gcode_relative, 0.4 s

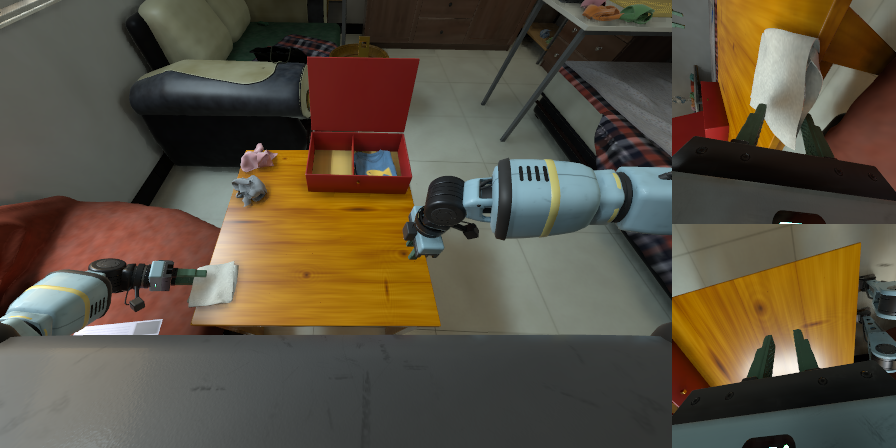R 463 -202 678, 0 1 -100, -100 2 0, 27. L 432 415 545, 16 -82 -54, -11 53 -84, 48. Base. Head 0 58. Camera 207 0 1217, 53 0 -85, 0 -100 0

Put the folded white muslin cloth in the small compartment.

T2 G91 G1 X-0.2 Y1.5 Z1.9 A0.0 B0.0 C0.0 S12.2
